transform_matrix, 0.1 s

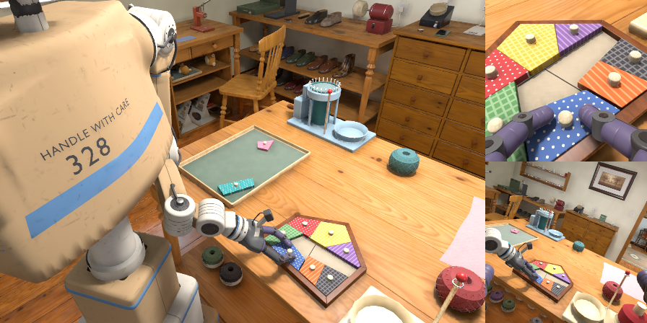R 371 -261 336, 14 99 -7, 95 -11 28, 126, tips 0 -74 146, 0 74 147. L 375 176 35, 74 31 -60, 39 -92 0, 22, tips 0 19 146, 0 -19 147. Base. Camera 449 -389 724, -26 77 -59, 95 29 -3
right matrix: -0.273 0.952 0.137 0.371 0.105 -0.112 0.988 -0.261 0.956 0.284 -0.070 0.336; gripper: 0.126; thumb: 0.000 -0.074 0.146; index: 0.000 0.074 0.147
left matrix: 0.551 0.388 0.738 0.375 0.233 -0.922 0.311 0.176 0.801 0.001 -0.599 0.035; gripper: 0.022; thumb: 0.000 0.019 0.146; index: 0.000 -0.019 0.147
base: 0.000 0.000 0.000

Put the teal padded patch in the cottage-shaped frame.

right matrix: -0.275 0.952 0.137 0.371 0.106 -0.112 0.988 -0.261 0.956 0.286 -0.070 0.336
left matrix: 0.551 0.389 0.738 0.375 0.233 -0.921 0.311 0.176 0.801 0.001 -0.598 0.042; thumb: 0.000 0.020 0.146
